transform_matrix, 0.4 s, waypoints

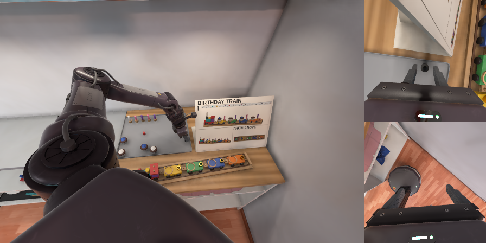R 263 -361 272, 0 0 -100, 0 -100 0, 110. L 484 362 53, 24 -19 -95, -62 -78 0, 41. Base. Head 42 48. Camera 111 54 721, 49 45 -74, 67 -74 0
right matrix: 1.000 0.001 -0.003 0.263 0.001 -1.000 0.001 -0.361 -0.003 -0.001 -1.000 0.272; gripper: 0.110
left matrix: 0.745 -0.622 0.240 0.484 -0.591 -0.783 -0.192 0.362 0.308 0.001 -0.951 0.053; gripper: 0.041
base: 0.000 0.000 0.000
head: 0.740 0.838

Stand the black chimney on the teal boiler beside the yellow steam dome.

right matrix: 1.000 0.001 -0.004 0.264 0.001 -1.000 0.002 -0.361 -0.004 -0.002 -1.000 0.272
left matrix: 0.745 -0.622 0.240 0.485 -0.592 -0.783 -0.192 0.363 0.308 0.001 -0.952 0.027
